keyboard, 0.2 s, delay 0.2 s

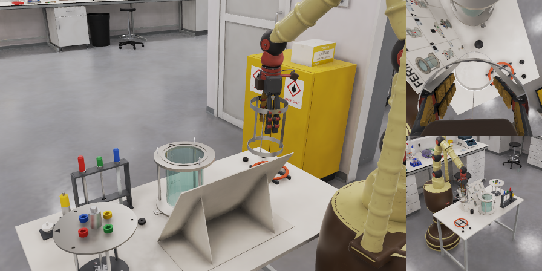R 224 501 1226, 1 100 5, -18 -5 98, 85. Base. Camera 810, 0 41 91, 100 -1 0

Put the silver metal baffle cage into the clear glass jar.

> a42 r7 s5 i1 z4
